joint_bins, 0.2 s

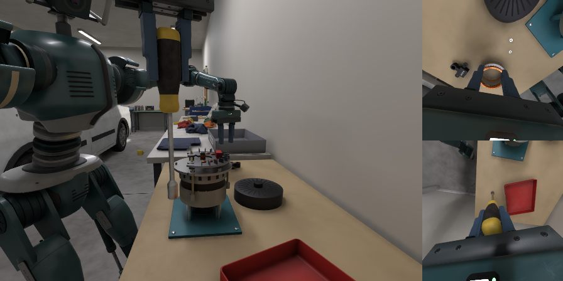R joints 115 49 -93 92 -72 105 -87, 468 -262 363, 0 2 -100, 75 66 1, 29. L joints 105 56 -114 104 -84 78 3, 455 283 168, 0 1 -100, -68 -74 0, 38. Torso joints 402. Base. Camera 588 -521 327, -23 95 -19, 97 24 0

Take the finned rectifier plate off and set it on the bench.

128 128 128 128 128 128 128 0 127 102 139 129 132 134 81 88 128 128 128 128
